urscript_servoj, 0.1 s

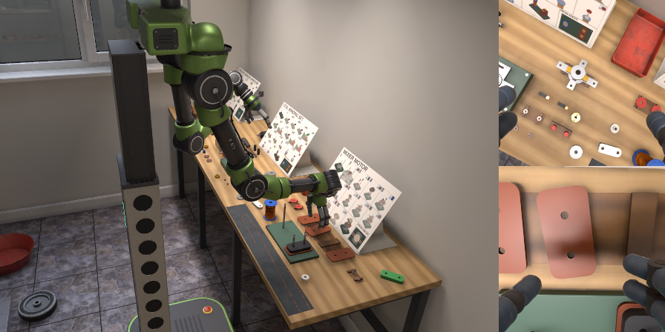R joints -6 16 68 42 -83 83, 566 -84 82, 7 2 -100, 11 -99 -1, 67, tips 0 -43 145, 12 42 147, -12 42 146. L joints 31 0 132 47 -105 98, 477 367 346, 41 13 -90, 41 -91 6, 108, tips 0 63 145, 12 -62 147, -12 -62 147. Torso joints 759. Base. Camera -198 -1322 1074, 31 83 -47, 94 -34 3
servoj([-0.1032, 0.2879, 1.1864, 0.7272, -1.4509, 1.4530]) # right
rq_move(119) # right
set_thumb([0.000, -0.043, 0.145]) # right
set_index([0.012, 0.042, 0.147]) # right
set_middle([-0.012, 0.042, 0.146]) # right
servoj([0.5459, 0.0072, 2.2986, 0.8282, -1.8355, 1.7190]) # left
rq_move(37) # left
set_thumb([0.000, 0.063, 0.145]) # left
set_index([0.012, -0.062, 0.147]) # left
set_middle([-0.012, -0.062, 0.147]) # left
set_torso([0.759])
set_base([0.000, 0.000, 0.0000])

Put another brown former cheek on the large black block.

servoj([-0.1299, 0.4335, 0.8732, 0.7528, -1.3385, 1.3427]) # right
servoj([0.5463, 0.0063, 2.2998, 0.8287, -1.8359, 1.7191]) # left
set_thumb([0.000, 0.064, 0.146]) # left
set_base([0.000, 0.000, 0.0001])
